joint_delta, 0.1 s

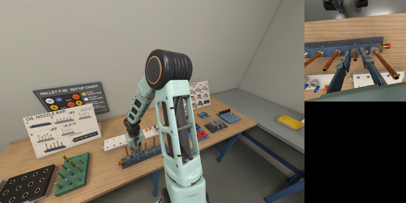R joints 12 28 24 129 -25 27 -159, 394 56 84, 0 0 -100, -18 98 0, 31. Torso joints 404. Base. Camera 2 102 740, 77 -31 -55, -37 -93 0

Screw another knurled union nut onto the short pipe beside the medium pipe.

R531514535501450502504470 B500500500
